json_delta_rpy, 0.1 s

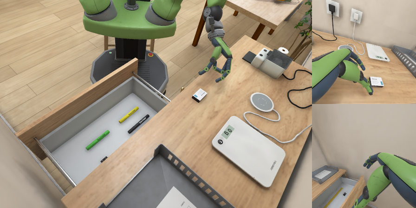R 452 -316 494, 57 47 -68, 77 -58 25, 118, tips 15 -28 141, 23 110 144, 6 110 144. L 607 323 289, 61 -40 -68, -55 -84 0, 36, tips 15 -4 146, 15 -76 144, 6 -34 81. Camera 1145 8 845, -57 13 -81, 6 99 12

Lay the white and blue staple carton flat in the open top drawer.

{"left": {"position": {"x": 5.7, "y": -3.4, "z": -3.8}, "grip": 0.28, "index": {"index_x": 0.0, "index_y": 1.6, "index_z": -0.5}}}
